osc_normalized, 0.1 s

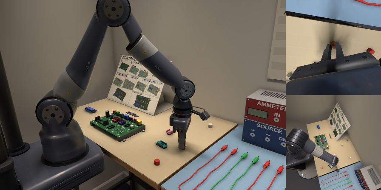R 400 -259 871, 0 0 -100, -91 -43 0, 16. Base. Camera -193 -690 1315, 65 69 -32, 72 -69 -4

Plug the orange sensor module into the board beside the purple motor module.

[0.002, 0.002, 0.014, 0.000, 0.000, 0.000, 1.00, 0.000, 0.000, 0.000]
